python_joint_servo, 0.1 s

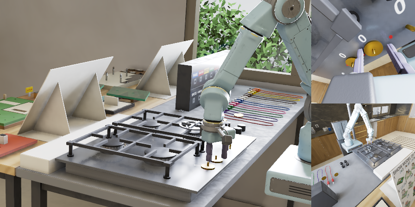R joints -62 32 -22 128 19 29 42, 343 275 63, 1 -1 -100, -50 -87 0, 50. Torso joints 517. Base. Camera -160 1706 585, 43 -87 -23, -89 -45 5
arm.servo_j([-1.077, 0.553, -0.377, 2.227, 0.325, 0.501, 0.729])
arm.gripper.move(0.050)
torso.move(0.517)
base.move(0.000, 0.000, 0.000)

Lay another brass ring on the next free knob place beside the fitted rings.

arm.servo_j([-1.112, 0.499, -0.443, 2.223, 0.275, 0.577, 0.713])
